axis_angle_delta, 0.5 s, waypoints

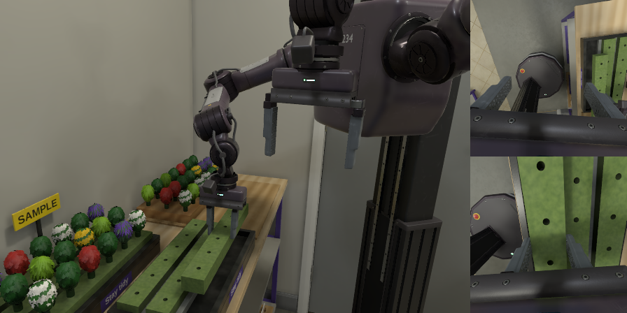R 386 -57 124, 4 7 -100, 86 -51 0, 49. L 332 259 417, 0 0 -100, 72 -70 0, 110. Base. Camera 566 690 546, -26 -93 -28, -96 26 2

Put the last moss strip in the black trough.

right position: 1.4 5.4 -2.3; rotation: 0.94 -0.21 0.27 0.2; gripper: 4.1
left position: 0.0 0.0 0.0; rotation: -0.97 0.24 0.02 0.1
base: 0.0 0.0 0.0
